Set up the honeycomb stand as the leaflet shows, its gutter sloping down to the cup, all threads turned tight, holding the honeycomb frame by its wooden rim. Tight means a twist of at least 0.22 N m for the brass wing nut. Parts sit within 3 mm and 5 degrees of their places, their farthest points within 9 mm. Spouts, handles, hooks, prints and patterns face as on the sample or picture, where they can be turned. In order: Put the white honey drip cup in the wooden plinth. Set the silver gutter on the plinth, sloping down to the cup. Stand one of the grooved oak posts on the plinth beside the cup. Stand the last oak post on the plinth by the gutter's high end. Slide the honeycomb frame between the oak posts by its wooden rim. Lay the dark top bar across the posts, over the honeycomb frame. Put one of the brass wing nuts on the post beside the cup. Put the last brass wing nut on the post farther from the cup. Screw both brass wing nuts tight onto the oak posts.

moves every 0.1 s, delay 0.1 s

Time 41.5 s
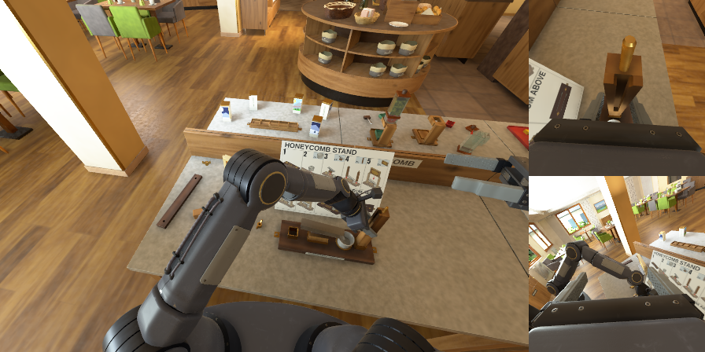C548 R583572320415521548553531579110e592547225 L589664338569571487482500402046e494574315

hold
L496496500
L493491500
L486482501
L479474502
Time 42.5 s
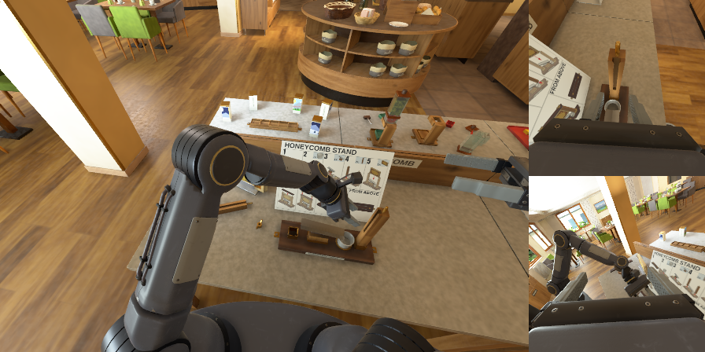C548 R583572319415521548553531579110e592547225 L567647340570570491486501401046e477558312

R497504500504499495460 L440489496500495499500
R494510502508498487500 L439490496500495500500
R490517504513496478460 L439489496500495500500
R488522505517495472464 L438489496499495499500
R488523507519495470500 L439490496499495499500
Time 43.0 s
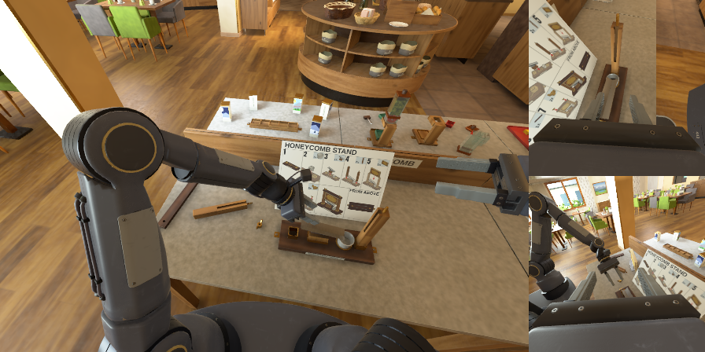C548 R580578321420534549553504585070e592548224 L534641338572569498496501400046e450547306

R489524507520495469500e502509483 L439489496500495499500
R490523507520495469500e503510483 L439489496500495499500
R490523507519494469500e501508485 L439489497500496499500
R489523508518493468500e500506488 L439489497500496500500
R489523508516491468500 L438489496500495500500
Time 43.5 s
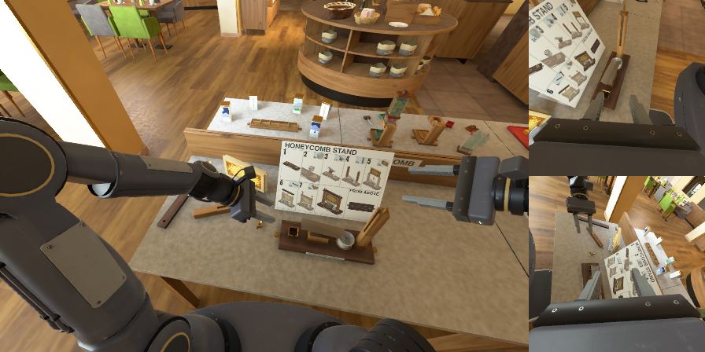C548 R575592326441556558528447580054e593552216 L501635336574568505505501400046e429540290

R489522507513489468500 L439489497500495499500
R490523506510488468500 L439490497500495499500
R490523506507486468500 L439490497500495499500
R490524506506485466500 L437489497499495499500
R490523506505485466500 L437489497499495500500
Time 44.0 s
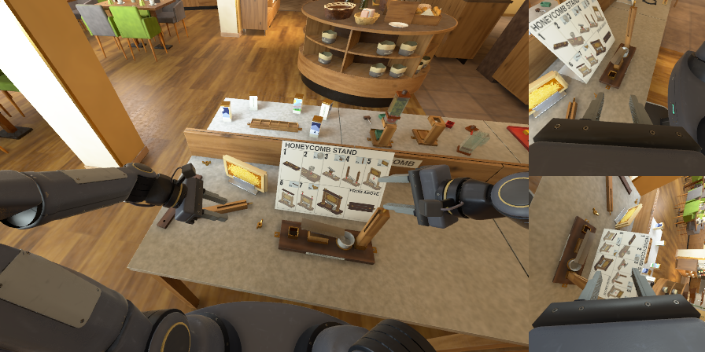C548 R569604330467572561470431566054e591550217 L468629335574566512515501401046e421537271

R490522506504485466500 L437489497500495500500
R491522507504485466500e489486520 L437489497500495499500
R492520506503486469500e490488520 L437489497500495499500
R493516505503488474500 L439489497500495500500
R496510503502492482500 L443490497500496500500
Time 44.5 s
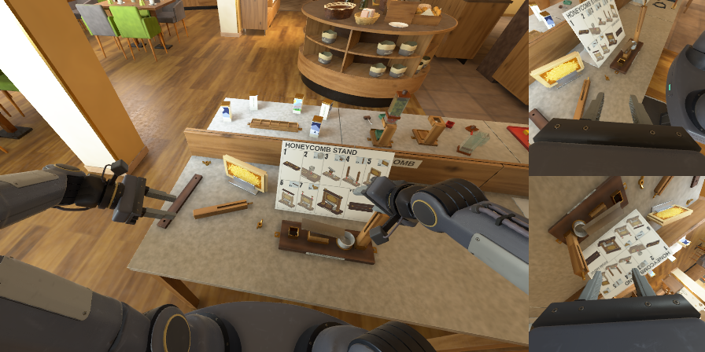C548 R564616334498579561420462546054e585543226 L435623333574565520525501403046e420537266

R498505502501495490500 L450492497500496499500
L466494498
L484497499499499500500
L494498500
hold
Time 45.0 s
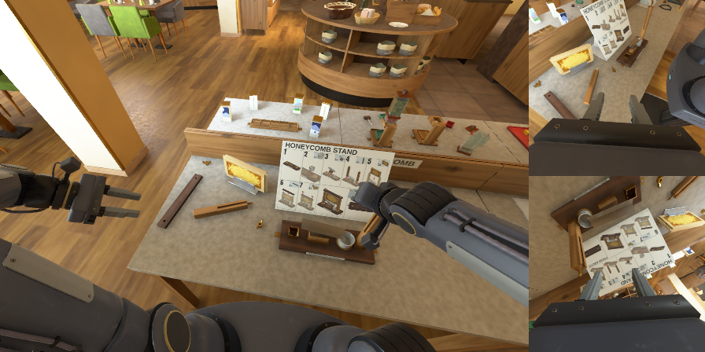C548 R563618335504578563413472540054e583541230 L416620332573564523530500405046e417539270

hold
hold
hold
L501500499
R501500498 L502500499
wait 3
B503502498
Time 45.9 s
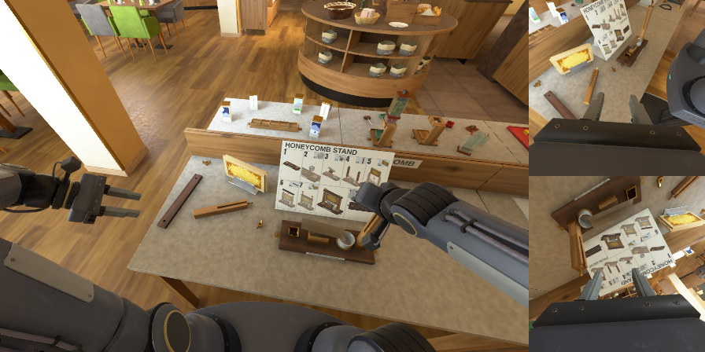C548 R564618335504578563413472540054e583541230 L416620332573564523530500405046e417539271

B512509493
B524518486
L498501503500500500500 B536527480
B542531477
B544532476
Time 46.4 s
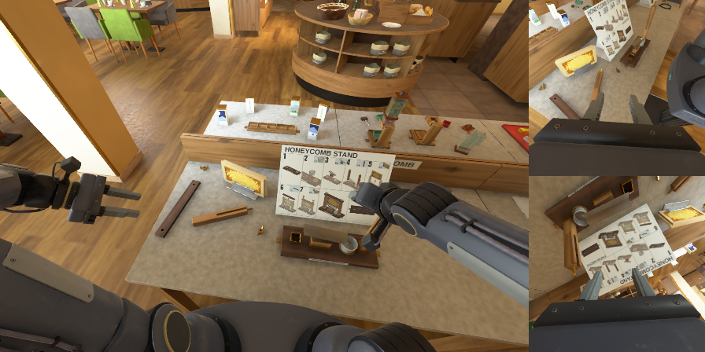C548 R563618335504578563413472540054e583541231 L416620332573564523530500405046e417539271

B540529477
B532523482
B522516487
hold
hold
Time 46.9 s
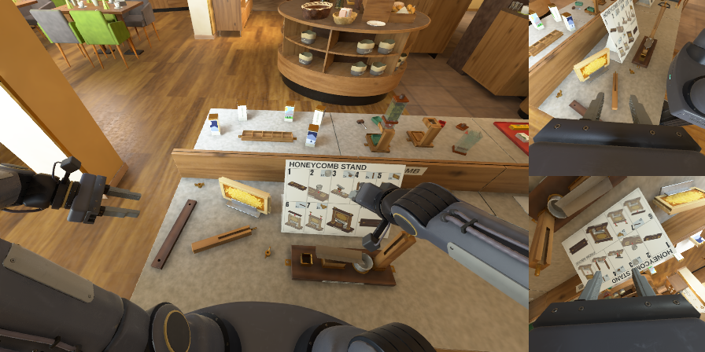C548 R564618334504578562413472540054e584541228 L417620332573564523530500405046e418539269

hold
hold
R499500502
hold
hold
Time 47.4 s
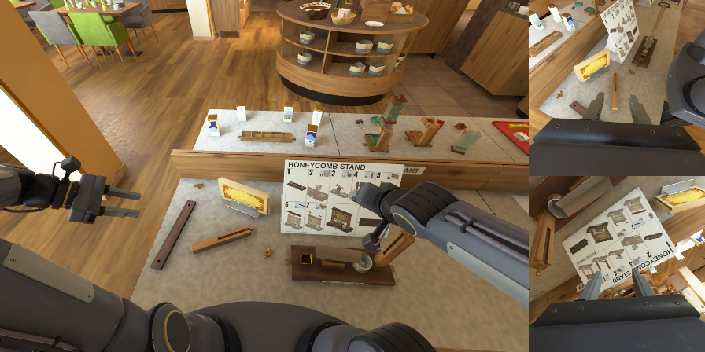C548 R564618335504578563413472540054e583541230 L416620332573564523530500405046e417539270

hold
R497502500500498500500
R491506501499494499500
R477514503498485498500
R464522505497476497500
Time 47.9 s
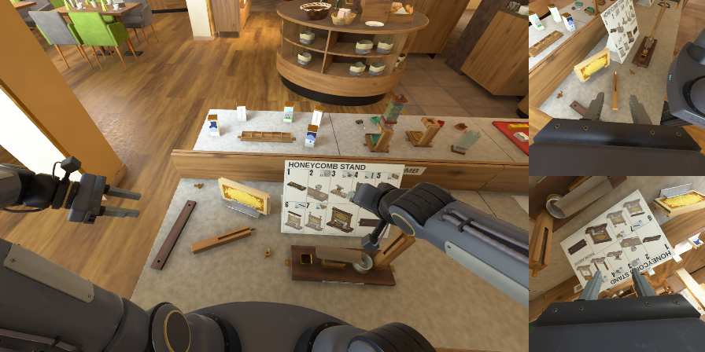C548 R562620335502578562411473537054e583540231 L416620332573564523530500405046e417539270

R454528506496470495500
R449532506495466495500
R447533506495464495500
R448532506496465495500
R449532505496465496500
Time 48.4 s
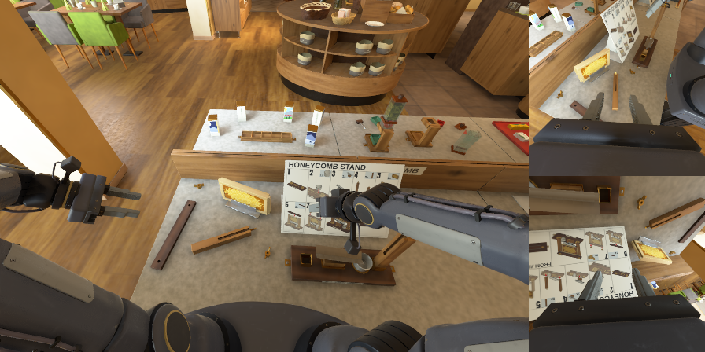C548 R537635339477584549403482484054e577536256 L416620332573564523530500405046e417539270

R448533505497464497500
R448533505499464499500
R448532505501465501500
R449530505504466504500
R447530505506465507500
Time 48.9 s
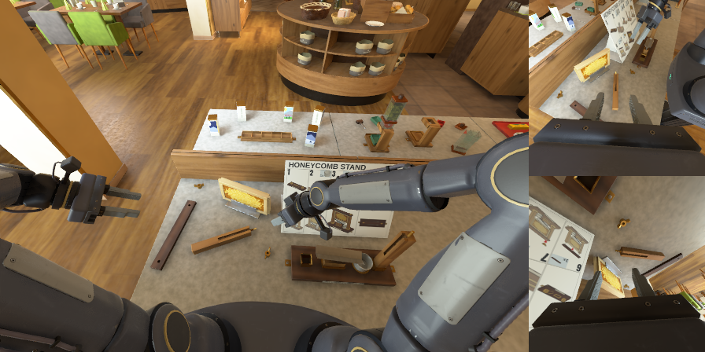C548 R509653342457587523432485428054e573545291 L417620332573564523530500405046e418539270

R448530505506465509500
R449530506507466510500
R449530506507465511500
R450529505507466510500
R456527505507470509500
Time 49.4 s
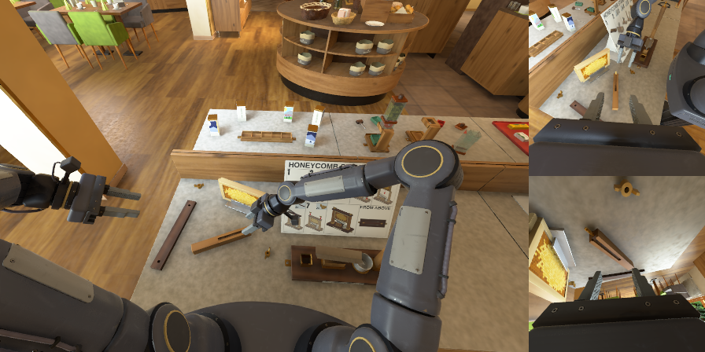C548 R480671345437577496493489401054e574578322 L416620332573564523530500405046e418539270

R463524504506474508500
R476515502504483506500
R489507500503491503500
R496502500
hold
